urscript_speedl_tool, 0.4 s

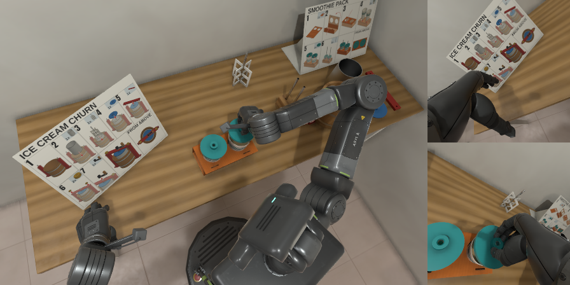R 158 760 413, 1 100 0, -6 0 100, 19, tips 15 30 124, 22 64 125, 4 64 125, -13 60 122, -27 62 109. L -235 753 79, 0 100 0, 49 0 -87, 96, tips 15 12 123, 21 -104 125, 4 -106 125, -13 -107 121, -28 -104 102. Base. Camera 949, 7 90 42, 100 -8 0

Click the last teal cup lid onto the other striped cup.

speedl(in_tool([-0.001, -0.001, 0.078, 0.00, 0.00, 0.00]), a=5) # right
rq_move(245) # right
set_thumb([0.000, 0.000, -0.001]) # right
set_index([-0.002, 0.003, 0.002]) # right
set_middle([0.000, 0.000, 0.000]) # right
set_ring([0.000, 0.000, 0.000]) # right
set_little([0.000, 0.000, 0.000]) # right
speedl(in_tool([0.000, 0.000, 0.000, 0.00, 0.00, 0.00]), a=5) # left
rq_move(0) # left
set_thumb([0.000, 0.000, 0.000]) # left
set_index([0.000, 0.000, 0.000]) # left
set_middle([0.000, 0.000, 0.000]) # left
set_ring([0.000, 0.000, 0.000]) # left
set_little([0.000, 0.000, 0.000]) # left
set_base([0.000, 0.000, 0.000])
